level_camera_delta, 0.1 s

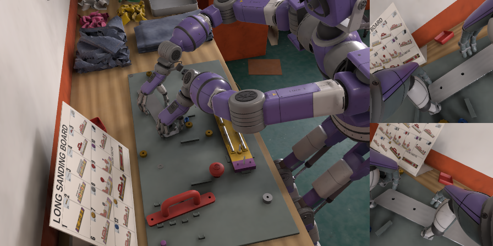R -170 888 1005, 10 97 -22, -90 0 -43, 68, tips 15 6 124, 21 88 125, 4 88 125, -12 89 121. L -110 892 878, 0 100 0, 90 0 44, 37, tips 15 -10 125, 15 -81 125, 6 -44 74, -10 -40 66. Base. Camera 915, -5 70 72, 100 7 0

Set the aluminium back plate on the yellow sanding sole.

R500500500500500500499t500500500i500500500m500500500r500500500 L500500500500500500485t500486499i501516498m500500498r500500498
